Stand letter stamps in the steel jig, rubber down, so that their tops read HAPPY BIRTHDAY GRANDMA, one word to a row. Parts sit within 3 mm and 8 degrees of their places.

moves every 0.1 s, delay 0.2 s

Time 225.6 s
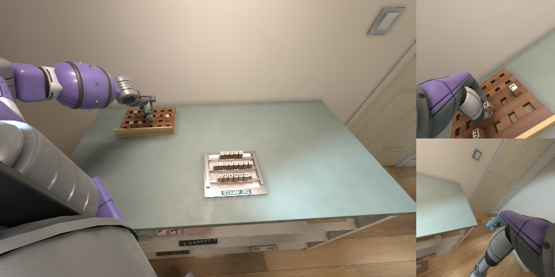C547 R606552245500600500572500570096t515488623i521606624m504606625r487607622e582490153 L432619393500600500507500400004t515467624i515439626m506457574r490460566e401534312 E546547

L500499500
L500492500t501492498i501508498m500500497r500500497
L500484500m500500497r500500497
L500475500m500500497r500500497
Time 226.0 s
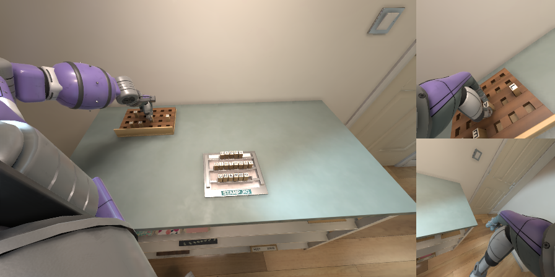C547 R606552245500600500572500570096t515488623i521606624m504606625r487607622e582490153 L432619393500600500507500400002t515466624i516441625m506456572r490459564e401534312 E546547

L502470499499501500500m500500497
L507473494499507500500m500500497r500500497
L515482488500514500500e490501488
L525489481500522500500m500500497r500499497e492503488
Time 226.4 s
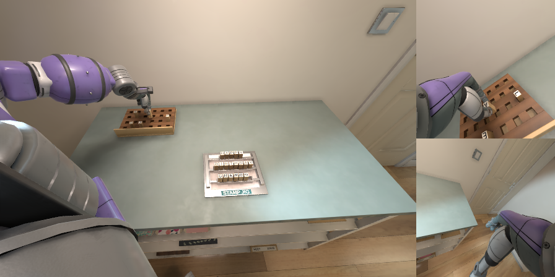C547 R606552245500600500572500570096t515488623i521606624m504606625r487607622e583490153 L433609393500600500506500400002t515466624i516441626m507456568r490459560e398533308 E546547

L534492475500529500500
L539496471500535500500m500500497
L542499468499538499500m500499498r499499499
L544500467499540499500e501500502
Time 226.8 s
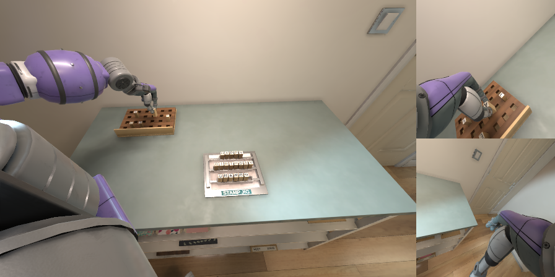C547 R606553245500600500572500570096t515488623i521606624m504606625r487607622e583490154 L445603384499600500469500405002t515466624i516441626m507456565r490459557e394533303 E546547

L546500466500541499500e505502507
L545500467500540499500e508502512
L546501466499541500500e513502518
L545501466499541500500
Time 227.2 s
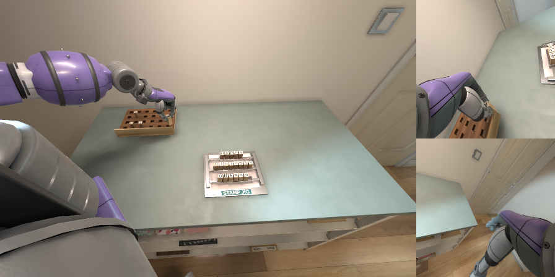C547 R607553245500600500572500570096t515488623i521606624m504606625r487607622e583490154 L464603370500600501421500439002t515466624i516441626m507455563r489458556e396533305 E546547

L546500466499541500500
L545500467499540500500
L544501467499540500500
L544501466500540500500
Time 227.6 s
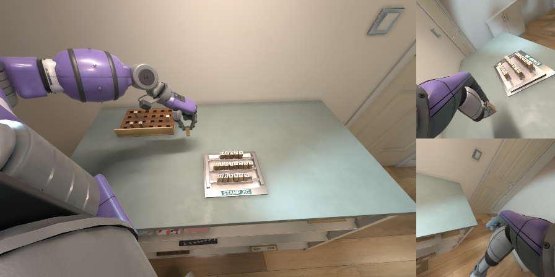C547 R606553245500600500572500570096t515488623i521606624m504606625r487607622e583490154 L484603355499600500400499495002t515466624i516441626m507455563r489458556e405533316 E546547

L544500467500540499500
L545500467499541499500
L544500467499539500500e557497529
L544502467500539500500e562496525
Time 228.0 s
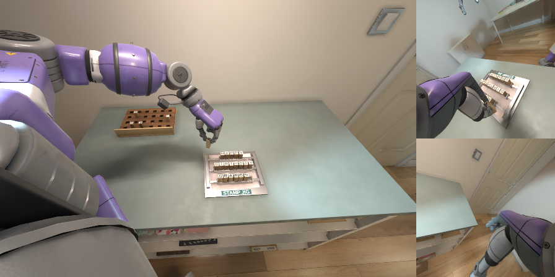C547 R606553245500600500572500570096t515488623i521606624m504606625r487607622e583490154 L503603340500600500415500553002t515466624i516441626m507455563r489458556e423532330 E546547

L544504468500539500500e568499520
L540506469500537500500e566503513
L535506473500532500500e559505506
L527506480500524500500e545505501
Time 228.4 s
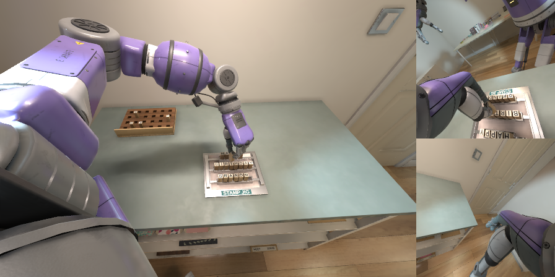C547 R606553245500600500572500570096t515488623i521606624m504606625r487607622e583490154 L522604326500600500460500592002t515466624i516441626m507455563r489458556e451531339 E546547

L518505486500516500500e531504499
L510503493500508499500
L504502497500504499500
L501500499
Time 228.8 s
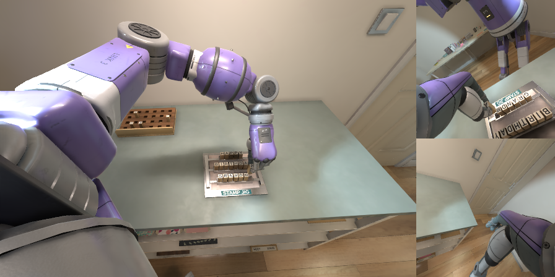C547 R607553245500600500572500570096t515488623i521606624m504606625r487607622e583490154 L532607319500600500490500600002t515466624i516441626m507455563r489458556e465533339 E546547

hold
hold
hold
hold
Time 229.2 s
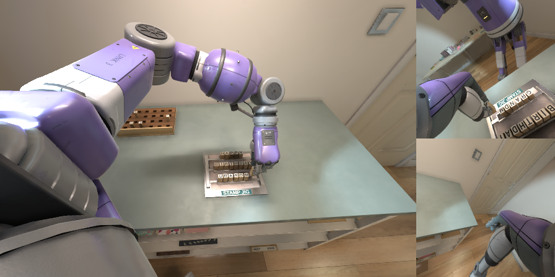C547 R606553245500600500572500570096t515488623i521606624m504606625r487607622e583490154 L533607318500600500494500600002t515466624i516441626m507455563r489458556e467534339 E546547

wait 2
L500502502
L500505504
L501510503
L501514502
L500515501
